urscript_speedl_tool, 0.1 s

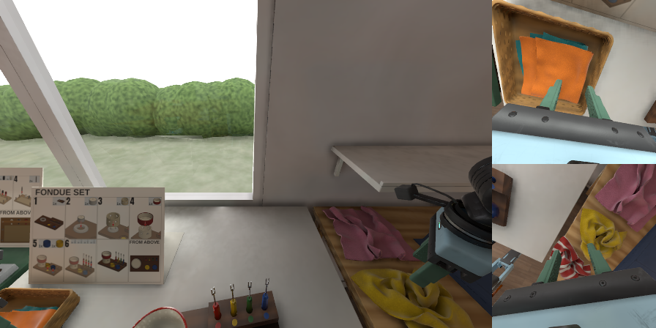R 344 331 186, 0 100 10, 70 -7 71, 50. L -535 481 135, 3 100 -1, 100 -3 -1, 46. Base. Head 0 29. Camera 577, 0 48 88, 100 0 0

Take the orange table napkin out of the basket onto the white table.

speedl(in_tool([0.000, 0.000, 0.000, 0.00, 0.00, 0.00]), a=5) # right
rq_move(138) # right
speedl(in_tool([-0.018, 0.019, 0.049, -0.15, 0.01, 0.00]), a=5) # left
rq_move(149) # left
set_base([0.000, 0.000, 0.00])
set_head([0.00, 0.00])
